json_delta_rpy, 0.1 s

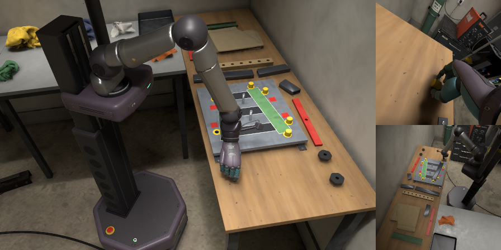R 548 -36 860, 2 0 -100, 30 -95 0, 20, tips 15 22 124, 15 71 125, 6 43 74, -10 40 66, -22 39 60. Base. Camera 688 -730 1804, -30 65 -70, 93 37 -6

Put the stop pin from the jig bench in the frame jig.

{"arm": {"position": {"x": 0.6, "y": 0.0, "z": 0.2}, "rotation": {"roll": -1.3, "pitch": 3.9, "yaw": -0.1}}}
